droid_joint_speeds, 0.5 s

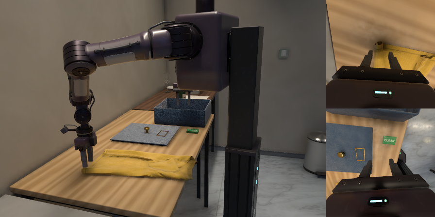R joints 106 86 -124 138 -77 -12 31, 282 -301 972, 0 0 -100, -94 -35 0, 50. L joints 84 37 -122 81 -57 -1 -25, 491 262 833, -3 6 -100, 35 -93 -7, 46. Torso joints 821. Base. Camera -270 952 1333, 46 -84 -27, -88 -47 -4

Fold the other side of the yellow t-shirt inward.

[0.00, 0.00, 0.00, 0.00, 0.00, 0.00, 0.00, 0.54, -0.07, 0.07, -0.01, -0.02, 0.14, 0.01, -0.09, 0.58, 0.000, 0.000, 0.000, 0.000]
